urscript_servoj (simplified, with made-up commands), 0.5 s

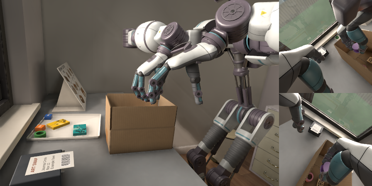R joints 111 19 -91 120 57 -97 102, 569 124 1004, -12 0 -99, 99 -5 -12, 30, tips 22 29 153, 30 76 154, 6 84 154. L joints 96 82 -72 137 63 -63 45, 555 292 1045, 1 -1 -100, -97 26 -1, 119, tips 21 14 152, 30 -130 154, 6 -130 155. Torso joints 468. Base. Camera 827 718 1177, -33 -91 -25, -95 32 7
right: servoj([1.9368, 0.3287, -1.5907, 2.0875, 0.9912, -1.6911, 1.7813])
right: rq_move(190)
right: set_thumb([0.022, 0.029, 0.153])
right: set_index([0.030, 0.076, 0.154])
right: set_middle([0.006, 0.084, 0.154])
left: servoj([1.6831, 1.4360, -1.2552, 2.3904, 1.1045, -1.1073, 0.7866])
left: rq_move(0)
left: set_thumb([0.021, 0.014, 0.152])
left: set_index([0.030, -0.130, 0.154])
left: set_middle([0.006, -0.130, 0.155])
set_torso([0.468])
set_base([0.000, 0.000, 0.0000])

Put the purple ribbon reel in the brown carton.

right: servoj([1.8097, 0.2974, -1.7207, 2.0419, 0.8162, -1.6143, 1.8376])
right: rq_move(222)
right: set_thumb([0.022, 0.039, 0.151])
right: set_index([0.030, 0.072, 0.153])
right: set_middle([0.006, 0.078, 0.152])
left: servoj([1.6828, 1.4377, -1.2552, 2.3909, 1.1050, -1.1052, 0.7863])
left: set_middle([0.006, -0.131, 0.155])
set_base([0.000, 0.000, -0.0001])
